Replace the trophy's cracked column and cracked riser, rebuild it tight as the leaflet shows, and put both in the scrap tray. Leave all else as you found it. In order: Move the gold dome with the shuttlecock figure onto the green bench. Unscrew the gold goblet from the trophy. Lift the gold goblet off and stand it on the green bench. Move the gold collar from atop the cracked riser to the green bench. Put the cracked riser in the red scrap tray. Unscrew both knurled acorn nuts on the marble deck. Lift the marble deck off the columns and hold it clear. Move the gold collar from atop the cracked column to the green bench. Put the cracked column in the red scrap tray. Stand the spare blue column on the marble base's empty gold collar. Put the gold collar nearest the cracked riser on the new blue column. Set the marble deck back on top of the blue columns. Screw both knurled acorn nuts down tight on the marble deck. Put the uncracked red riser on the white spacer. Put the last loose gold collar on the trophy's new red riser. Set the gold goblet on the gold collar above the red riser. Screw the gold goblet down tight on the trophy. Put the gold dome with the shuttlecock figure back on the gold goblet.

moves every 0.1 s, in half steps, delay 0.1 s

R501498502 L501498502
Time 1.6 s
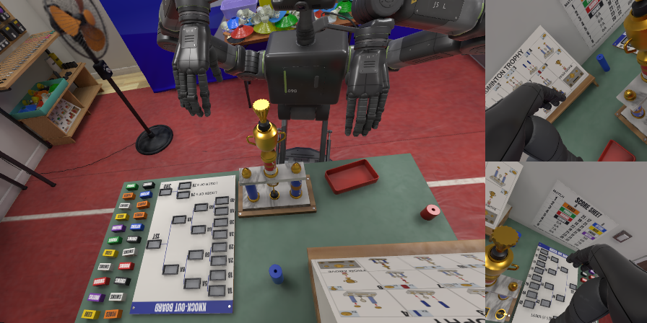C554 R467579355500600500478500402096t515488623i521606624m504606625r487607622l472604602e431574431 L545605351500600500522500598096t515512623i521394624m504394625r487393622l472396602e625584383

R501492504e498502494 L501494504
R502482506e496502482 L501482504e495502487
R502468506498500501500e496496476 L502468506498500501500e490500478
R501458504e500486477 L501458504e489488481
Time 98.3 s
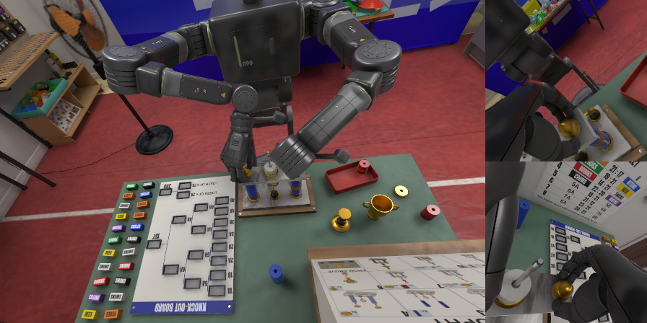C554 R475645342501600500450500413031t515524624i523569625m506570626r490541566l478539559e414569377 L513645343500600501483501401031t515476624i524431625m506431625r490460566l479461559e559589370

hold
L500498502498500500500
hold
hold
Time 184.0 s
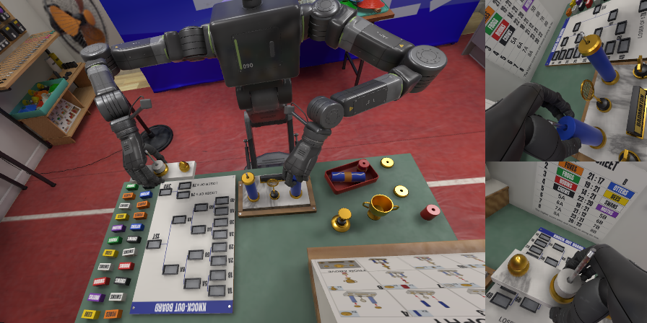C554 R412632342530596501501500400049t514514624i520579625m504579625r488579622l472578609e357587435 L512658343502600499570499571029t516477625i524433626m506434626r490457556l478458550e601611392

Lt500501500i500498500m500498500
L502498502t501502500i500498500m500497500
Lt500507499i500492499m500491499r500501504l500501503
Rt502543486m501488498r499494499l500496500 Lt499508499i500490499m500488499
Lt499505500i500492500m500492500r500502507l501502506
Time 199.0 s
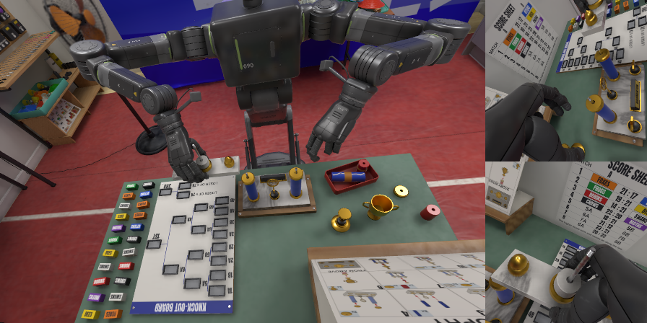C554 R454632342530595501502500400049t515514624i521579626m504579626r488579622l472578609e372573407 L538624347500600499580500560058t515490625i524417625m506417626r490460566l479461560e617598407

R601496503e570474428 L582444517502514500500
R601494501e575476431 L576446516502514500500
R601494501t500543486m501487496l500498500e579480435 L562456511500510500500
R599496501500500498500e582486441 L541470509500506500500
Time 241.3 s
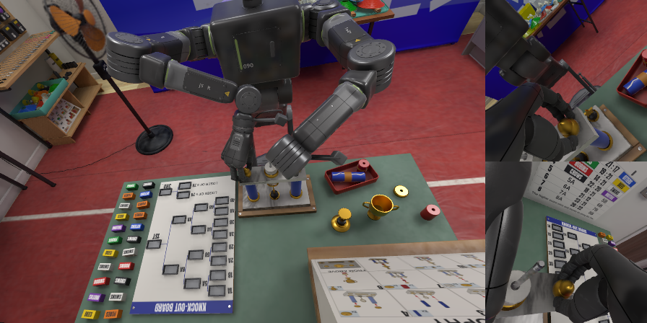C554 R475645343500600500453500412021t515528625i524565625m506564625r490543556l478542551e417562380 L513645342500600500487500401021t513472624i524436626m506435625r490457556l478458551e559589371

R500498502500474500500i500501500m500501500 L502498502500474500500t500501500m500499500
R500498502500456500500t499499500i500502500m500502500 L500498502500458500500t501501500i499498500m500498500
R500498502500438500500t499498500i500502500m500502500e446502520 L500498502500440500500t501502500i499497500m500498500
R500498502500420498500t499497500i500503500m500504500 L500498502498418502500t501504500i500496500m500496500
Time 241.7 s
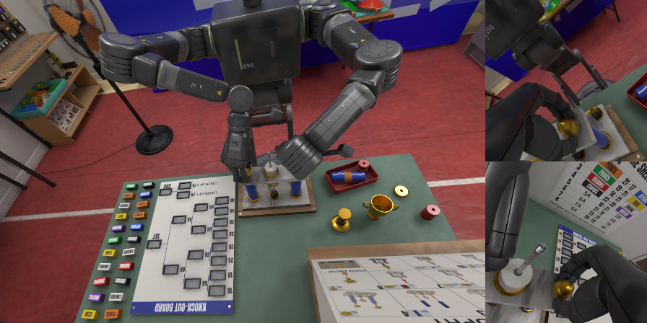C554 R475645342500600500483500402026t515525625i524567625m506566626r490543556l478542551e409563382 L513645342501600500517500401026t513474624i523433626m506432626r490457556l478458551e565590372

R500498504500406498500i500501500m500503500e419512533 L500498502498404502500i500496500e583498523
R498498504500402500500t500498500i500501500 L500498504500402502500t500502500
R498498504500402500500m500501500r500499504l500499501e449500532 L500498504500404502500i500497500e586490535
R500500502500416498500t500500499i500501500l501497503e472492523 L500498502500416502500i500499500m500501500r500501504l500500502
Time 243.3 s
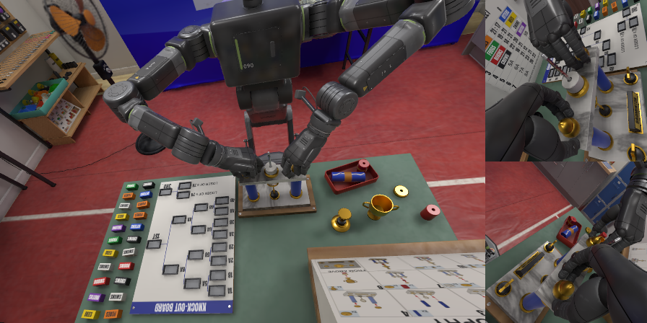C554 R475645343500600500592500539030t515524625i524569625m507570625r490540566l479539560e396596381 L513645343500600500573500568031t514476624i524431626m507430626r490460566l478460558e595564392

R502498502498446500500 L498498502500444500500e501522490
R502498500500430502500 L500500500500430500500l501500501e502550478
R502500502500412502500e583494465 L502500500500410500500e486550467
R502500502500402500500 L502498500500398500500
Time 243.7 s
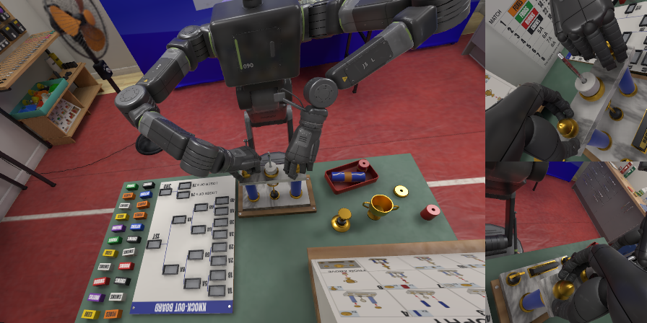C554 R475645343500600500564500577030t515524625i524569625m507570625r490540566l479539560e409596375 L513645343500600501535500594031t514476624i524431626m507430626r490460566l479460559e594571388

R500498502498398500500e592484474 L500498500500396500500
R498498502498396502500e590472480 L498498502500396498500
R498498502498398502500e585458487 L496498502500398498500
R498498502500432502500e554464496 L498500504500430498500t501500500
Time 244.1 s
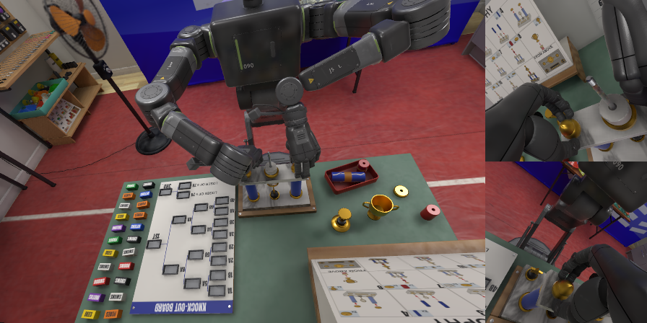C554 R475645343501600500495500600030t516524625i524569625m507570625r490540566l479539560e427591371 L513645342499600500461500592031t514476624i524430626m507430626r490460566l479460559e577571380

R498498502500470502500 L498498504
L500498504502494498500
R500498502
Rt500502500i500498500m500498500 Lt500498500i500503500m500502500
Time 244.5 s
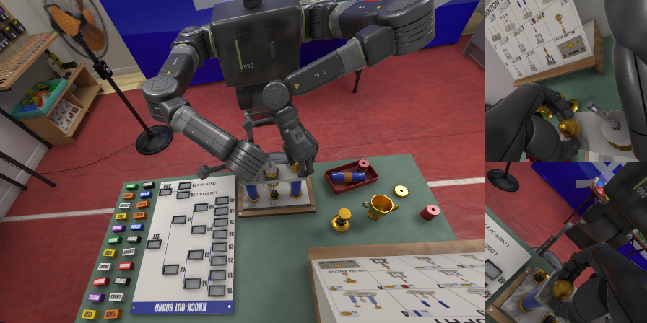C554 R475645343500600501482499598030t515524625i524569625m507570625r490540566l479539560e430589371 L513645342500600500449500586031t515476624i524430626m507430626r490460566l479460559e574571378

R498498502498504500500t500506500i500495500m500495500 L498498502500504500500t500495500i500506500m500506500
R498498502498508500500m500495500 L498500502500508500500i500506500
R500498502500516500500t500502500i500495500m500494500 L500498502500514500500t500498500i500506500m500506500
R500498502500524500500t500503499i499499499m500498499 L500498502500524500500i500502500m500501500
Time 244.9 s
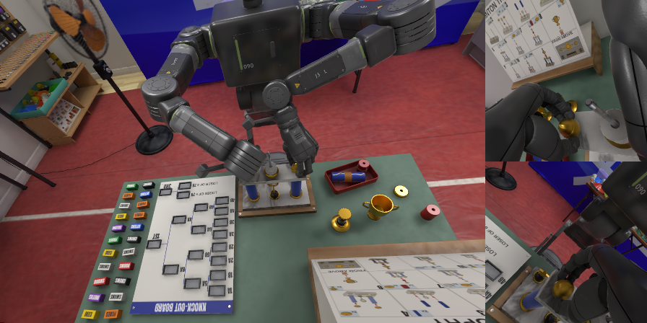C554 R475645342500600500490500600023t515527625i524565626m507565626r490540566l479539560e429589371 L513645342500600500456500590023t516474625i524435626m507436626r490460566l479460559e575571379

R498498502500540500500t501510497i499496499m499496498r500500499l500500499 L500500502500540500500t500492498i499505498m500503498
R498498502500556500500t502517495i498493498m499493497r500500497l500500497e460502506 L500500502500556500500t500485496i499507497m500506497r500500497l500500497e551500521
R500498502500576500500t503520494i499491497m499491496 L500500502500576500500t501480494i499510496m499509496
R500498502500592498500r500500497l501500497e422498519 L500498504500594500500r500500497
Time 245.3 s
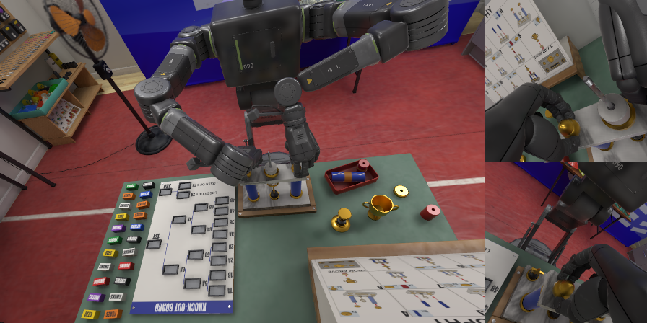C554 R475645342499600500528500596020t515529624i524565625m506564625r490540563l479539557e420590372 L513645342500600500493500600021t516473624i524437625m506437625r490460564l479460557e585571383

R500498504500596498500m500492497r500500497l501501498 L500498504500596500500r500500497l501500498
R500496504500590500500i498491498l501501498 L500498502498590502500t500482495m500508497r500500497l501499498e554502536
R500496504500582498500r500500497l500500498 L500498502500582502500r500500497l500499498
R500496504500572498500e439488529 L500498504500572502500r500500497l500500498e522496518
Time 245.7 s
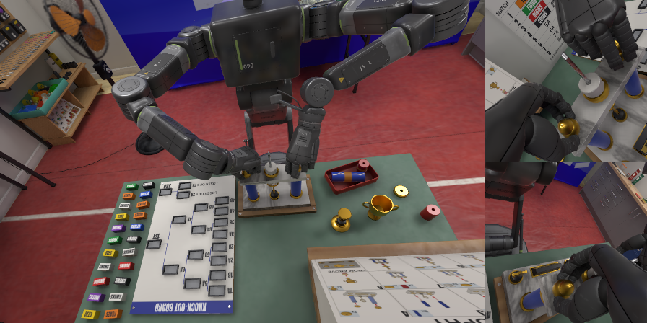C554 R475645342499600500581500559020t515529624i524564625m506564625r490540560l479540555e403589378 L513645342501600500556499583020t516472624i525436625m506437625r490460560l479460554e597572390

R500496502500566498500r500501497l500500498 L500498502500566502500l500500498
R500498502500562500500 L500498502498564502500r500499498l500499498
R500498502500564500500e459474529 L500496502498566500500e515562494
R500498502500568500500r499501499l500501498 L500498502498568500500e511588487
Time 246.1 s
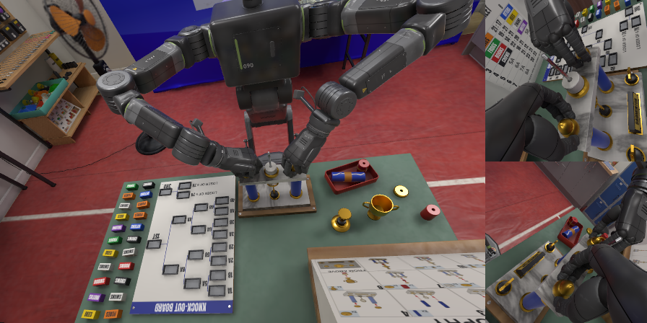C554 R475645342500600500599500514020t515529624i524564625m506564625r491541558l479540553e393584384 L513645342501600500588500548020t516472624i525437625m506437625r491459558l479459552e600578391

R500498502500568500500 L500498502500570500500r499499499l500499499e502596484
R500496502500568498500 L502498502500568500500
R500498502498566498500r500501499l500501499 L502498502500566500500
R500496504498564500500e522418518 L500498502498564500500t500483494i498510497r500499499
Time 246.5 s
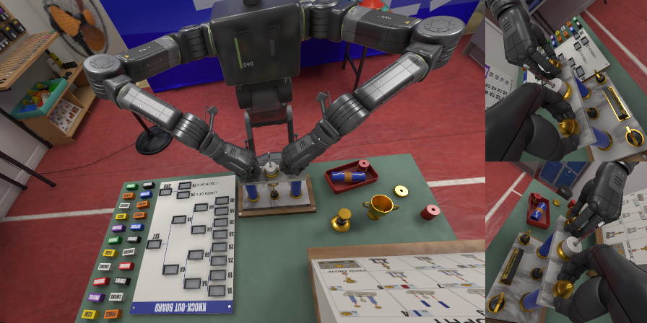C554 R475645342500600500594500465020t515529624i524564625m506564625r490542557l478541551e389573389 L513645342500600500600500500020t516471624i525436625m506436625r490458557l478458551e598592387

R502498502500558500500 L500498502500560500500
R500496502502554500500e539430510 L502498502500554500500
R500498504502550500500e525466503 L502498500500550500500
R502498504500550500500e506502495 L500498502498550500500
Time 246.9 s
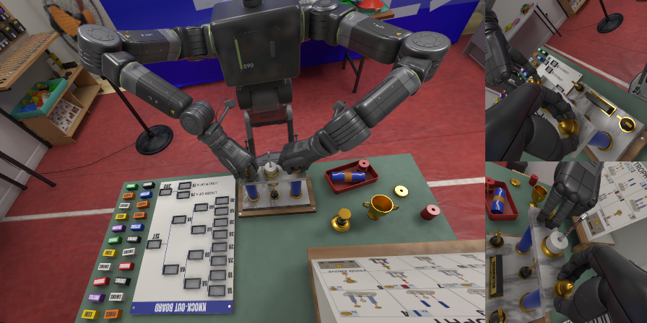C554 R475645343500600500573500432020t514529624i524564625m506564625r490542556l478542551e396559391 L513645342500600500592501460020t515471624i525436625m506436625r490458556l478458551e590596382

R500498504500560500500e494538485 L500498502498558498500
R500498502500578500500e499556472 L500498502500576498500
R500498502500594500500 L500498502500592498500e414490465
R500498502500602500500 L502498502500600498500
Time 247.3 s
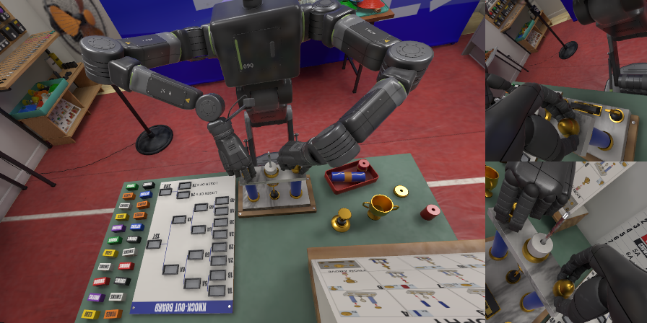C554 R475645343501600500518500402020t515529624i524565626m506564625r490542556l478542551e397566386 L513645342500600500550500413020t515471624i525436625m506436625r490458556l478458551e577596375

R502498502500604502500 L502498502498602498500e409482474
R502498502500604502500 L500498502498602498500
R500498502500590502500 L502498502500588498500e428454490
R500498502500550500500 L502498502500550498500
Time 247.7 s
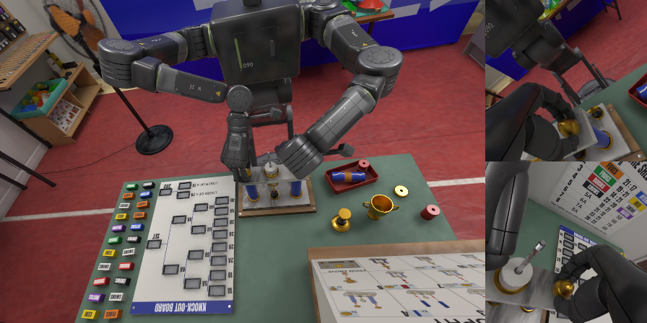C554 R475645343500600499457500410020t514529624i524564625m506564625r490542556l478542551e414566379 L513645343500600500490500400020t516472624i524437625m506437625r490458556l478458551e560591371

R500498502502516500500
hold
L502498500500500500500
hold
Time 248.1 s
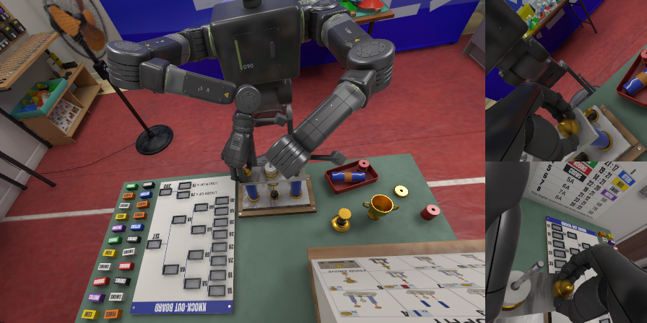C554 R475645343500600500451500413020t515529624i524564625m506564625r490542556l478542551e416566379 L513645342500600500483500401020t515471624i524437625m506437625r490458556l478458551e558589371

hold
R500498502500498500500t502511497i499494498m500495498 L502498502498496500500t500489498i498506499m500506498
R500498502500492500500t500502500i500499500m500499500 L500498502498490500500t500498500i500501500m500501500
R500498502500482500500t500499500i500501500m500501500 L500498502500482500500t500501500i500499500m500499500
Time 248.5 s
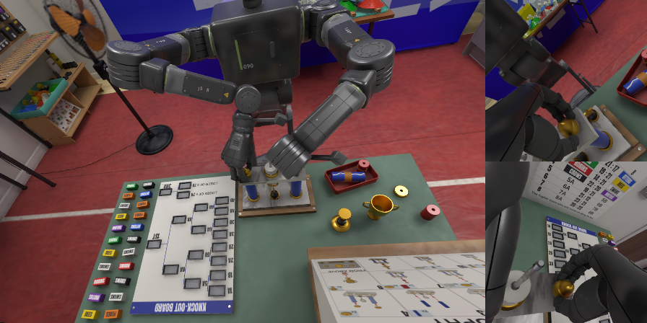C554 R475645343500600500453500412021t515528624i524565625m506564625r490542556l478542551e415566379 L513645342500600500486500401021t515472624i524436625m506436626r490458556l478458551e559589371

R500498502500472500500t500499500i500502500m500502500e479494508 L500498502500472500500t501501500i500498500m500499500
R500498502500458500500t499498500i500502500m500502500 L500498502500456500500t501502500i500498500m500498500
R500498502500440500500t499498500i500503500m500503500 L500498502498440500500t501502500i500498500m500498500
R500498502500420500500t499497500i500503500m500504500e429508528 L500500502498420500500t500503499i500497499m500497499e564500515
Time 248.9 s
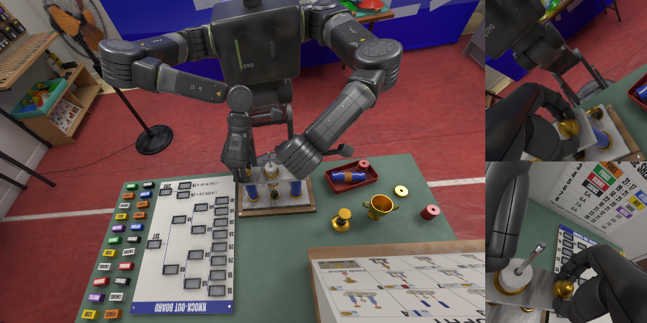C554 R475645342500600500483500402027t515526625i524567626m506567625r490542556l478542551e407566381 L513645342501600500518500402026t515475624i525433625m506433626r490458556l478458551e565590372

R498498504500406500500t499497500i500503500m500503500 L500500502500406502500t500501499
R498498504500406500500t499497499m500501500e429512534 L500498502500406502500e582496529
R500498502500412498500t500499500e451498532 L500498504500412502500
R500500502500420498500t500501500 L502498504500420502500i500500501m500499501r500500501l500500501
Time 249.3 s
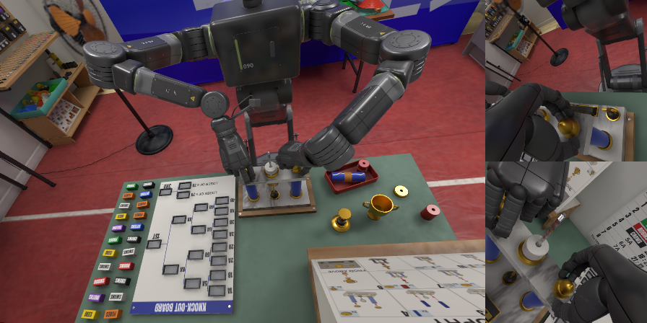C554 R475645343499600501548501412032t514522624i524570626m506570625r490542556l478542551e394567388 L512645342501600500575499434030t515476623i525431625m506431625r490458556l478458551e582589378

R500498502500430498500 L502498504500432502500t500500501i500500501r500500503l500502503
R500498500500436498500 L502498502498438502500r500501504l500501503e549486529
R502498498498438498500e474550499 L500498500498438500500r500500503
R500498500498436500500r500499502l500499502e475580491 L500498502500436500500r500500502l500500502
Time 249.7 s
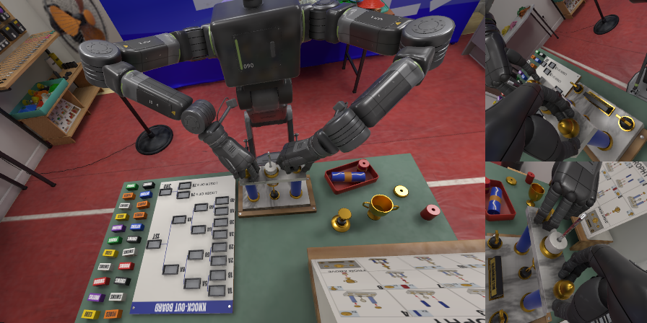C554 R476645342500600500583500445031t514524624i524570626m506570625r490542556l478542551e389572390 L513645342500600500597500477030t515476624i525431625m506430626r490458560l478459554e593586384

R496500502500434500500r500499504l500499503 L498498502500436500500i499499500r500501502
R498498502500432500500 L500498502500434500500r500501503
R500498504500434500500l501498505 L500498504500434502500m501500500r500501501e515448525
R502498504498436500500r500498503 L500498504500436502500r500500501l501501501
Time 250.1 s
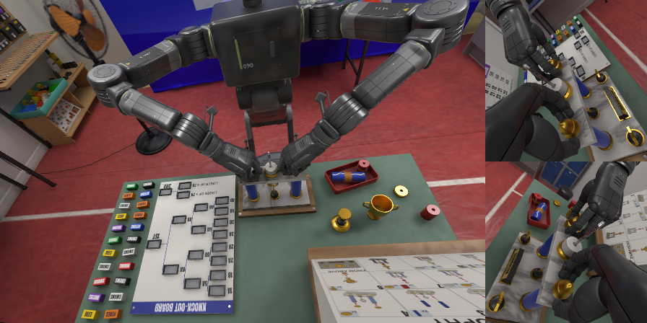C554 R475645343500600501599500489031t515524624i524570626m506570625r490541560l478540554e389585387 L513645342500600500597500525030t515476624i524431625m506430626r490459563l478459556e598577390

R500498502498436500500r500498504l500500503 L500498504500438500500e482418516
R500498502500440500500l500500502 L498498502500442500500
R500500502500446500500r500500502 L500498502500446500500
R500500502500450500500r500500502l501500501e540510475 L500500504500448500500m499500500e470456503
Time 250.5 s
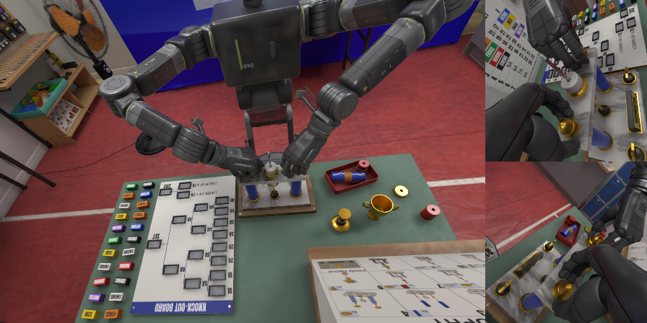C554 R475645343500600500594500533031t515524624i524570626m506570625r490539564l478539558e396591382 L513645342500600500578500563030t515476624i524430625m507430625r490459563l479460557e592560392

R500498502500452500500l501500501 L498500504500450500500e493500495
R500498502500440500500r500501501 L500500502502440500500e508536485
R502498500498424502500r500501501 L502500500500422500500e499548474
R502498500498410502500 L502500500500408500500
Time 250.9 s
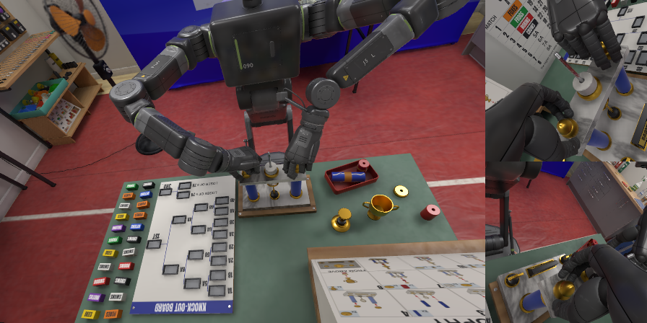C554 R475645343500600500570500571031t515524624i524570626m506570625r490540565l479539559e407592376 L513645343500600500542500591030t515476624i524431625m506430625r490459563l479460557e592564390

R500498502500402502500e591498470 L500498500500400500500i501500500
R498500502500396500500 L498498500500394498500
R498498502498396500500e587488484 L498498502500394498500e405492460
R500498504498412502500i499499500e571472490 L498498504500410498500m501499500
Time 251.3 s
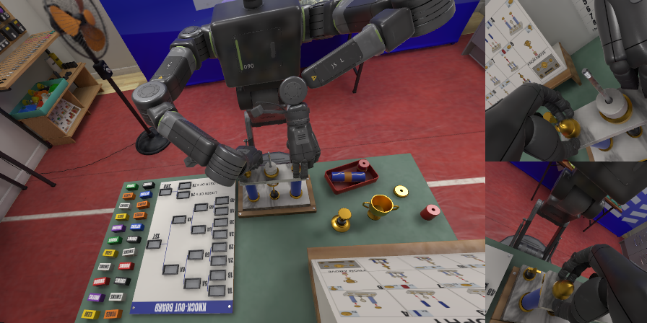C554 R475645343501600500504500600031t515524624i524570626m506570625r490540566l479539559e425592371 L513645342499600500470500595030t515476624i525431625m506430625r490459563l479460557e577564382

R500498502498450502500 L498498504500450498500i499500500
R500498502500484502500 Lr500500501l500500501
Lr500500502l500500502
Lm500501500
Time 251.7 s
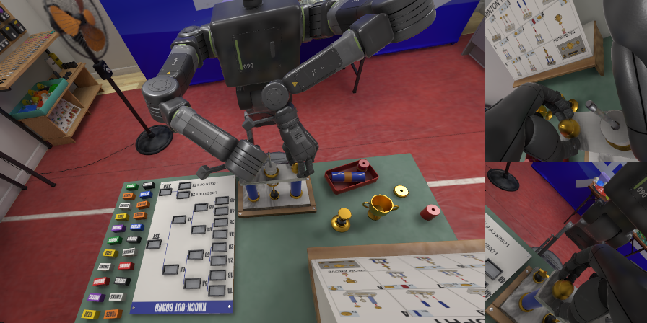C554 R475645343500600501482499598030t515524624i523569626m506570625r490540566l479539559e430589371 L513645342500600499450501586031t515476624i524431625m507430625r490459564l478460557e571564380

Rt500504500i500495500m500495500 Lt500496500i500504500m500505500r500501502l500501502
R498498502498506500500t500505500 L498498502500504500500i500505500
R498498502498512500500t500505500i500494500m500495500 L500500502500510500500t500496500i500505500m500505500r500500501
R498498502500520500500t501500500i500499500m500495500 L500498502500520500500t500501500i500505500m500505500
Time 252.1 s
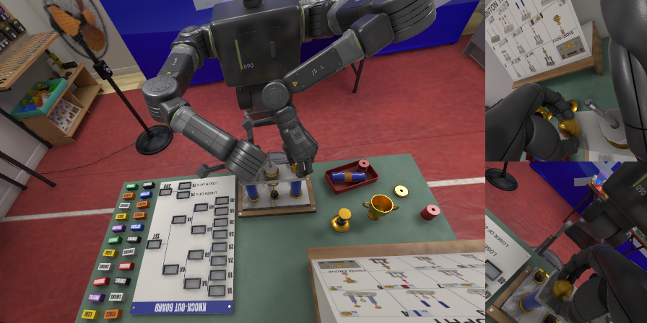C554 R475645343500600500486500599024t514527625i523566626m506565626r490540566l479539559e429589371 L513645342500600500453500588024t515474624i524434626m507434626r490460566l478461559e571564380

R500498502500532500500t501501500i500498500m500499500 L500500502500532500500t500498499i500501499m500501499
R500500502500548500500t502508498i500495498m500497498r500500499e468502506 L500500502500548500500t500490498i499504499m499504498r500500498l501500499
R500500502500566500500t502516496i499492498m500494497r500500497l500500498 L500500504500566500500t501483496i499506498m499505498r500500497l501499497e559506522
R498498500500586500500t503520494i499491497m500492496 L500498502500586500500t501481495i499509498m500508497r500500497
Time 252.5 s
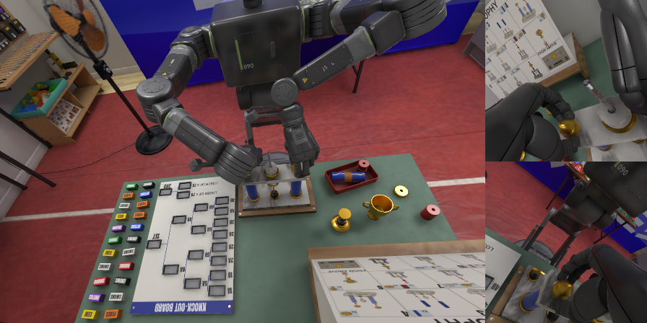C554 R476645343499600500520500598021t513527624i524564625m506564625r490540565l479539559e422589372 L513645342500600500485500599022t516472624i524435625m506436625r490460564l479461558e580565383

R498498502500596498500t504520494i498491497r500500497l501500497 L500498502500598500500t500483495i499509497r500500497l501500497e574510536
R498498502500600498500r500500497 L500498502500600500500t500482495i499510497m500509497r500500497l500500498
R498498502500594498500i498491497r500500497l501501498e415490534 L498500504500594500500r500500497l500500498e544498529
R498498502500580498500r500500497l500500498 L500500504500578502500
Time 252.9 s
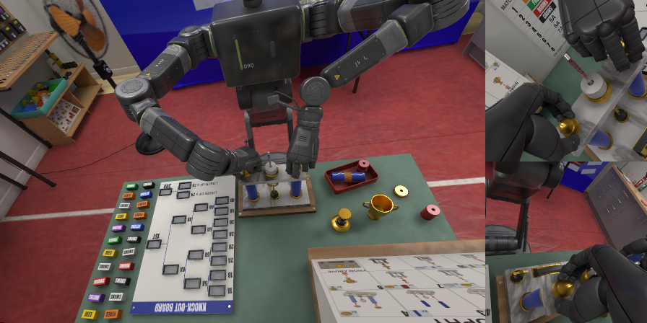C554 R475645342499600500583500556020t513529624i524564625m506564625r490540561l479540555e404589377 L513645342501600500559499581020t516471624i524436625m506436625r490460560l479460555e593565390

R498498504500566498500 L500498502500564502500t500482494r500500497l500499498
R498498504500560498500t505518495r500501497l500500498 L498498502500560502500e522534502
R498498504500560500500e459478527 L498498502498562502500e530572495
R500498504500564500500 L500498502498566500500r500499498l500499498e525588489
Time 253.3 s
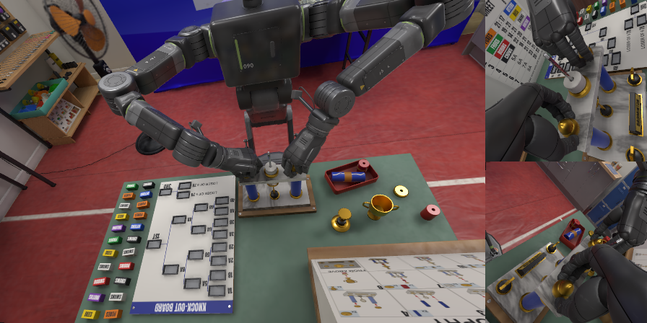C554 R475645342500600501599500513020t513528624i524564625m506564625r491541558l479540553e394585383 L513645342500600500588500547020t515471624i524436625m506436625r490460558l479459553e598573391

R500498504498566500500t506518495r499501498l500501498 L500498502500566500500
R498498504498566498500e481454524 L500498502500566500500
R498498504500564498500 L500498502498566500500t500482495r499499499
R500498504500564500500t506519494r500502499l500501499e510426517 L500498502498566500500
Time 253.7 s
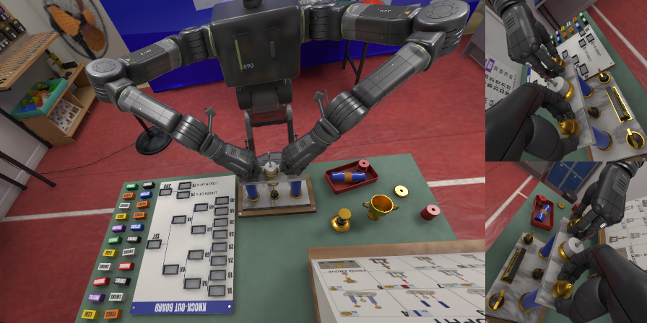C554 R475645342500600500596500471020t513529624i524564625m506564625r490541556l478541551e389576389 L513645342500600500600500506020t515471624i524436625m506436625r490459556l478459551e598586388

R500498504500562500500e530408515 L500498502500562500500
R500498504498556500500 L500498502500558500500
R501498506500550500500e539436508 L500498502500552500500
R503498506500548500500e518478500 L500498502500548500500
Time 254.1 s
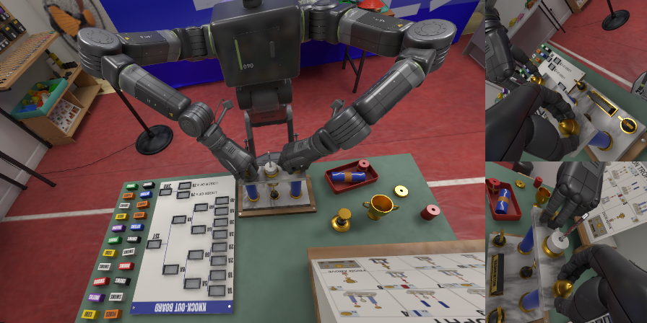C554 R475645342500600501573500432020t513529624i524565625m506564625r490543555l478542551e396559391 L513645342500600500592500460020t515471624i524436625m506436625r490458556l478459551e591591382

R503498506500550502500e499512492 L500498502500550500500
R503500506500566502500e494544479 L500500502498564500500
R502498504498584500500t507518495i498489497m499491497 L500500502498582500500
R502498504498596500500 L500500502500596498500e410500466
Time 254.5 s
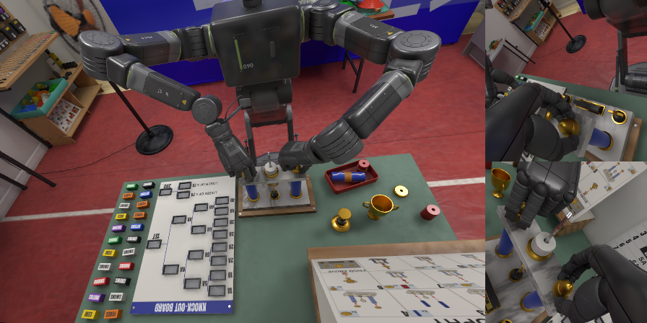C554 R475645342501600501537501407020t514529624i524565625m506564625r490543555l478542551e396564388 L513645342499600500567500426020t515471624i524436625m506436625r490458556l478459551e580592377

R502498502500602502500 L500500502500602498500
R504498502500604502500 L502500502500604498500e407494476
R504498502500604502500 L502500502500604498500e418488485
R504498504498576504500 L502500502500574498500
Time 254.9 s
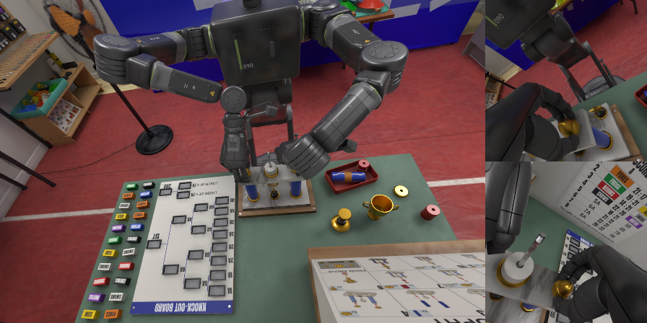C554 R475645343502600501464501407020t515528624i523565625m505563625r490543555l478542551e413563381 L513645342500600500498500400020t515471624i524436625m506436625r490458556l478459551e561591372

R504498502498534504500t504519494m501494497 L502500502500534500500e473488497
hold
R502498502
Rt503517495i499490497 Lt499484495i498508498m500508497r500499500
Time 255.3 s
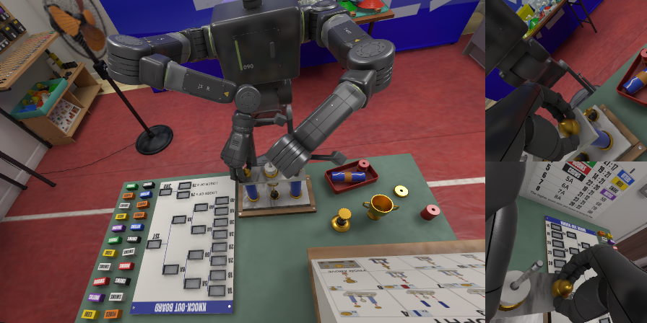C554 R475645343500600500451500413020t515528624i523565625m506563625r490543555l478542551e417564379 L513645342500600500483500401020t516471624i524436625m506436625r490458556l478459551e558589371

R502498502500498500500t501508498i500496499m500497499 L502500502500496498500t499493498i499504499m500503499
R502498502500494500500t499500500i500501500m499500500 L502500502500492498500t500501500i500500499m500499500r500501500
R504498502500484502500t500499500m500501500 L500500502500486500500i500499500r500501500
R504498502500476502500t500498500i500502500m500502500 L502500502500478502500t501501500i500498500m500498500
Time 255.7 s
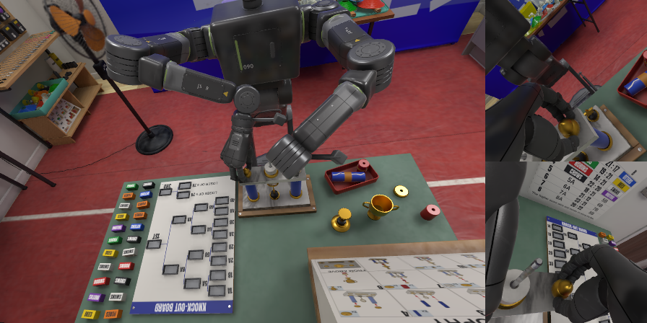C554 R475645343500600500455500410023t515527624i523566626m506565625r490543555l478542551e416564380 L513645342500600500489500401023t515473624i524435625m506435625r490459556l478459551e559589371

R502500502500462500500t500498500i500502500m500502500 L502500502500462500500t501502500i500498500m500498500
R500500502500446500500t500496500i500503500m500503500e451500515 L502500502500444500500t501504500i500496500m500496500
R500498502500426500500i500504500m500503500 L500500502498424500500t502504500m500496500
R500500502500406500500t499497500i500503500e421510531 L502500502498406500500t502504500i500498500e579502519
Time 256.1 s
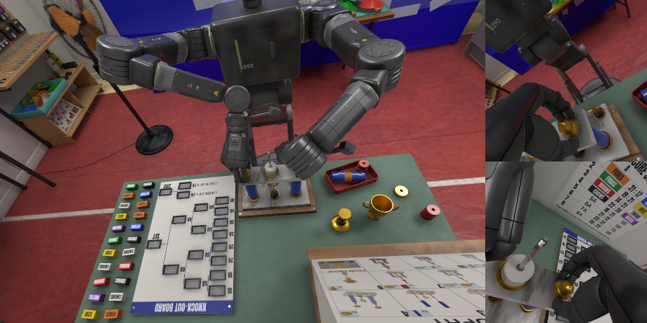C554 R475645342500600500502500400031t515523624i523570625m506569625r490543555l478542551e406564383 L513645342501600499535499406031t515477624i524431625m506431625r490459556l478459551e567590373

R498500502500400500500t500499500r500499501l500500501 L502500502500400502500m500498500
R498500504500402498500e441508533 L500500502500400502500t501500500e588496532
R498500502500414498500r500500501e467492526 L500498502500412502500t500499500
R500500502500428498500t500501500i500499500 L500498502500426502500t499498500i499500500r500501509l501502508
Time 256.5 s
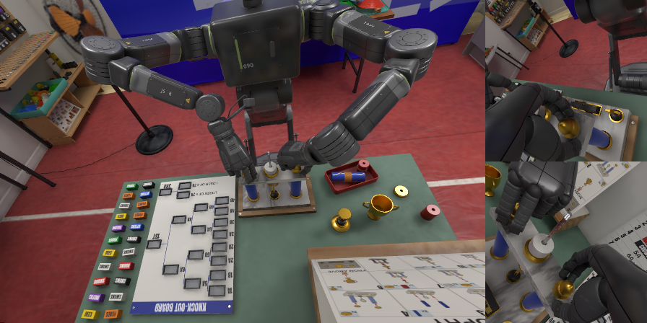C554 R475645343500600500559500419032t515523624i523571625m506569625r490542556l478542551e394564390 L513645343501600500582499443033t516478624i524431625m506429625r490459556l478459551e585589379

R500498500500438500500 L502498502500436502500t500492498i499503499m500503499r500501508l501502507
R500498500500442500500i500499500e473552497 L500498502500442502500t500486497i499506499m500507498r500500503l500501503
R500498500500438498500i500499500e465590492 L500498502498438500500t501486497i499506499m500507498r500500497l500500498e539476528
R496500502500436498500r500498503l501498502 L498498502498436500500t500505501i500497501m500498501r500500502l500500502
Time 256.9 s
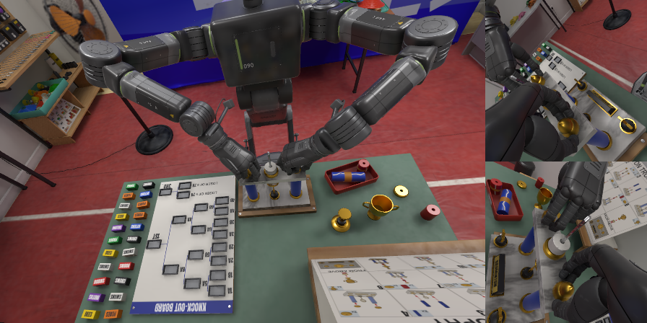C554 R476645342500600501588500453031t515524624i523570625m506569625r490543557l478542551e389574389 L513645342500600500599500486022t515471623i524434625m506434624r490460562l478460556e595586385

R496498502498434500500l501498503 L498498502500434500500t500507502i500496501m500496502r500501503l500500502
R498498502498434500500r500498503l501499503 L498498502500434502500t500507502i500495501m500495502e517452522
R500500502500434500500l500500503 L500498502500436502500t500503501m500498501r500500502l500500501e502430520
R500500502500434500500m500501500r500500502l500499504 L500498502500438500500t500499500m500499500
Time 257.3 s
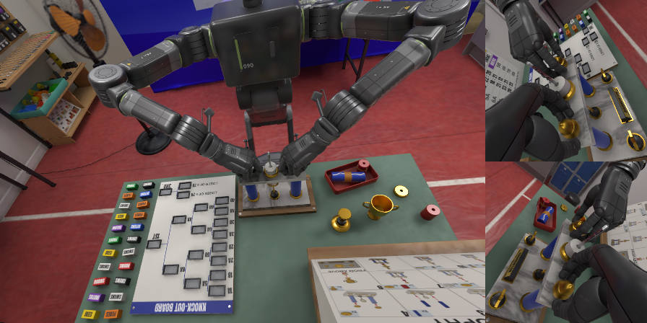C554 R475645343500600500600500499030t515524624i523570625m506569625r490540560l478540555e390585386 L513645342500600500594500534034t515478625i524429626m506430626r490460565l478461558e598576390

R500500502500438500500r500500502 L500500504500440500500i500501500
R500498502500442500500i501500500r500500502l500500502 L500500504500442500500e475442507
R500498502498446500500r500500502l501500501 L498500504502444500500t503497499e486478500
R500498502498448500500r500500502 L496500502502446500500t504496499m500501500e499514492
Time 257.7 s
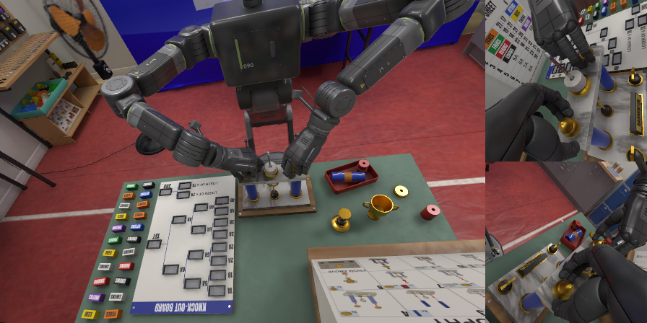C554 R475645343500600500591500541031t515524624i524570625m506570625r490540563l478539558e397591380 L513645343500600500572500569034t512479625i524430626m506430625r490460566l478461559e595564392

R500500500500436502500r500500502 L498500502500434498500t505495499e500542482
R500500500500418502500r500500502 L498500502500416498500t507494499
R500500502500404500500e589502466 L498500500500400500500t505495499
R498500502500398500500 L498500498500396500500t501499500
